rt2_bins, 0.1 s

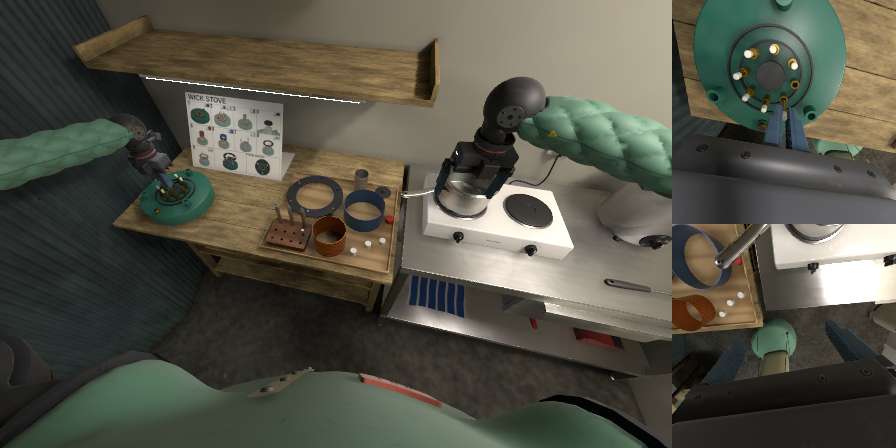R 586 -258 1125, 0 0 -100, 0 -100 0, 110. L 729 661 935, 0 0 -100, -14 -99 0, 7. Base. Camera 136 9 1557, 60 5 -80, 9 -100 0

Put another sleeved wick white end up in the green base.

0 128 128 128 128 128 128 0 129 128 126 128 128 128 255 128 128 128
